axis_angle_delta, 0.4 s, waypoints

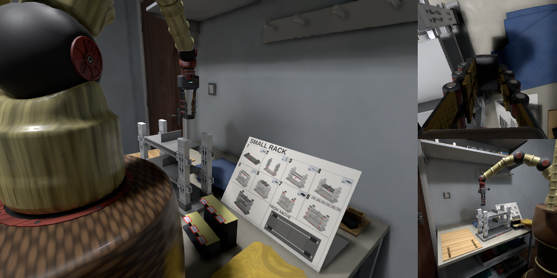R 544 518 335, 0 0 -100, 99 -11 1, 28. Base. Camera 40 -359 514, 55 78 -29, 82 -58 1

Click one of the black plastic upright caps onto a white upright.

position: -8.6 7.7 2.8; rotation: 0.00 0.00 1.00 11.0; gripper: 0.0
base: 0.0 0.0 0.0
